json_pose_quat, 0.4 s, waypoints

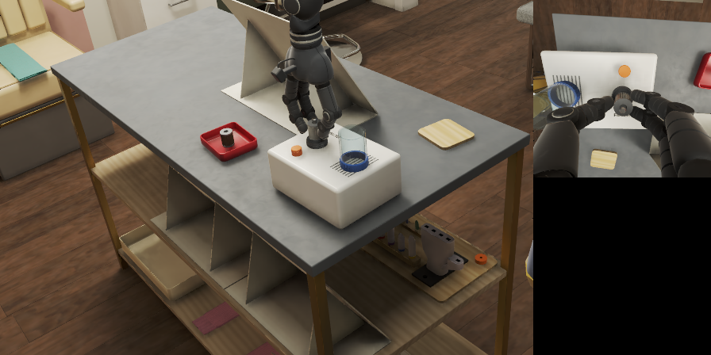R 638 137 145, 0 1 -100, 99 -15 0, 26, tips 0 -25 176, 15 23 178, -15 23 178. Base. Camera -237 979 844, 65 -52 -55, -69 -72 -14
{"arm": {"position": [0.638, 0.137, 0.145], "rotation": [0.001, -0.759, -0.651, -0.004], "gripper": 0.026, "thumb": [0.000, -0.025, 0.176], "index": [0.015, 0.023, 0.178], "middle": [-0.015, 0.023, 0.178]}, "base": [0.000, 0.000, 0.000]}

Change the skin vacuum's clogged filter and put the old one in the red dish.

{"arm": {"position": [0.644, 0.187, 0.125], "rotation": [0.002, -0.759, -0.651, -0.003], "gripper": 0.048, "thumb": [0.000, -0.036, 0.176], "index": [0.015, 0.034, 0.178], "middle": [-0.015, 0.035, 0.178]}}
